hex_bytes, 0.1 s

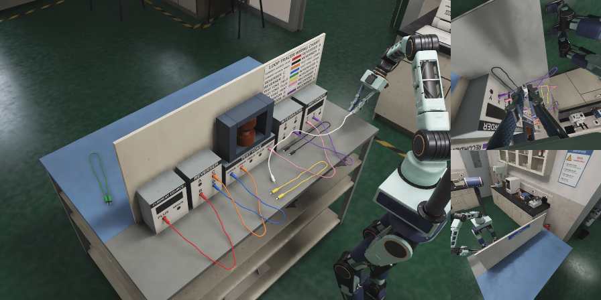R 608 1128 1423, -50 78 -37, 59 0 -81, 11. Base. Camera 2096, 0 70 71, 100 0 0

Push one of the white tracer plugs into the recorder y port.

9137D385C845747830FF9800800800
